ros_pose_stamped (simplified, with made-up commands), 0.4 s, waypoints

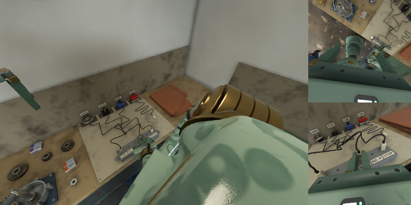R 322 -322 57, 75 -57 -34, -60 -80 1, 13. L 407 -24 462, 0 0 -100, 0 -100 0, 110. Base. Camera 71 -69 650, 39 -61 -68, -84 -54 0
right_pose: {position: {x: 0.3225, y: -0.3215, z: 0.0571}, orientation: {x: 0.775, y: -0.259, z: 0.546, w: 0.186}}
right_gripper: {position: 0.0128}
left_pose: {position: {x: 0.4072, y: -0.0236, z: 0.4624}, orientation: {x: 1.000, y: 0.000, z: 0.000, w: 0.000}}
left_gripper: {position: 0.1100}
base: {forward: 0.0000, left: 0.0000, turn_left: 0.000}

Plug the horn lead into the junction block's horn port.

right_pose: {position: {x: 0.3231, y: -0.3223, z: 0.0436}, orientation: {x: 0.779, y: -0.261, z: 0.539, w: 0.184}}
right_gripper: {position: 0.0001}
left_pose: {position: {x: 0.4084, y: -0.0242, z: 0.4618}, orientation: {x: 1.000, y: 0.000, z: 0.000, w: 0.000}}
base: {forward: 0.0001, left: 0.0001, turn_left: 0.000}
